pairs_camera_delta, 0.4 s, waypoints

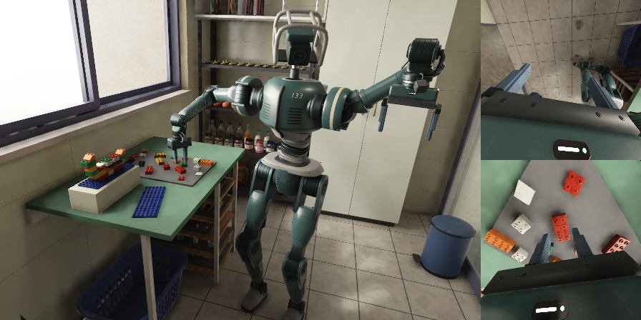R -305 1 1587, -3 93 38, -76 23 -61, 43. L 452 -80 859, -4 93 37, -83 -24 51, 110. Base. Camera 679, 4 -93 -37

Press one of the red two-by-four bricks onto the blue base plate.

R: position x=-4 y=+17 z=+12 rotation rx=+0.0 ry=+0.4 rz=+0.2 | L: position x=+0 y=+0 z=+0
